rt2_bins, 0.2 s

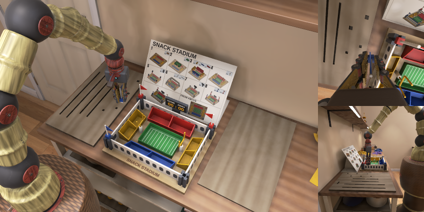R 561 34 123, 1 1 -100, 35 -94 0, 17. Base. Camera -91 -569 1085, 55 34 -76, 51 -86 -1

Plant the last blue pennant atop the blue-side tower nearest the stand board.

0 94 104 138 128 127 156 255 128 128 128
